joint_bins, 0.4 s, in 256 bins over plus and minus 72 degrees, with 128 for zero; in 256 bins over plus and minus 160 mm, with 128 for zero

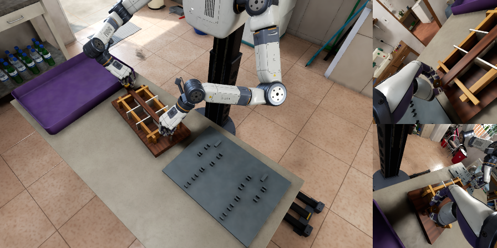R joints 40 42 -47 90 92 -88 -81, 469 -195 109, 0 -1 -100, -42 91 -1, 17, tips 11 30 124, 24 58 124, 6 65 125, -9 41 57, -21 40 52. L joints 24 35 -36 109 31 -70 20, 536 161 109, 1 0 -100, -93 37 -1, 18, tips 20 -31 124, 24 -64 126, 5 -62 125, -10 -41 57, -21 -41 52. Torso joints 844. Base. Camera 907 588 905, -44 -40 -80, -66 75 -1

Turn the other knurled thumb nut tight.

125 130 130 131 127 133 135 5 129 126 129 128 130 129 128 128 128 128 130 127 128 129 127 130 130 127 126 137 131 118 7 126 125 127 128 130 128 128 129 128 127 126 127 128 128 128 128 128 128 128
